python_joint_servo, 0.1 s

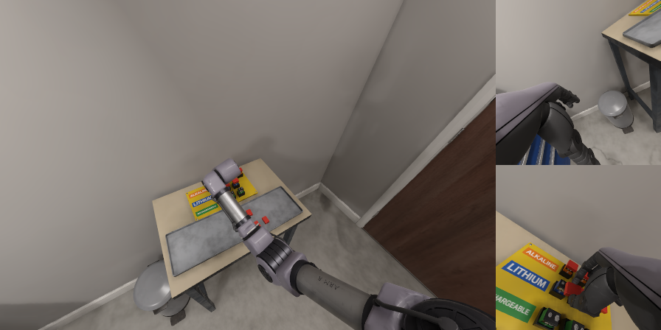R joints 40 -1 71 -11 -75 16, 688 -292 85, 1 1 -100, 96 -28 1, 7, tips 14 30 124, 22 60 125, 5 45 63, -12 43 55, -28 40 51. L joints -5 11 133 8 -90 8, 414 301 58, 0 0 -100, -100 0 0, 96, tips 15 12 123, 26 -105 124, 5 -106 125, -16 -106 122, -40 -102 103. Torso joints 455. Base. Head -41 45. Camera 221 -54 722, 53 -47 -70, -66 -75 0
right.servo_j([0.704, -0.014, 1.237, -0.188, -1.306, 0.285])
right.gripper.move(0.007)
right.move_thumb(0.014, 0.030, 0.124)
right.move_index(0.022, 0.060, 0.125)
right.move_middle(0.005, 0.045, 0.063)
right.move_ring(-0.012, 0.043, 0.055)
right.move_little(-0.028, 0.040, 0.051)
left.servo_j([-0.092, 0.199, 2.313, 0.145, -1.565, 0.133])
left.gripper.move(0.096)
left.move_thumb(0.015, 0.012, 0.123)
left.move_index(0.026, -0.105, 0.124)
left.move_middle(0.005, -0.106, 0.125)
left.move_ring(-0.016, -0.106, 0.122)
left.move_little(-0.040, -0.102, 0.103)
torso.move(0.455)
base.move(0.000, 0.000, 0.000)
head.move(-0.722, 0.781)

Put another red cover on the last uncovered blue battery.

right.servo_j([0.744, -0.056, 1.117, -0.330, -1.261, 0.457])
right.gripper.move(0.000)
right.move_thumb(0.016, 0.042, 0.121)
right.move_index(0.021, 0.049, 0.122)
right.move_ring(-0.012, 0.042, 0.056)
right.move_little(-0.027, 0.040, 0.051)
left.servo_j([-0.093, 0.198, 2.314, 0.146, -1.566, 0.134])
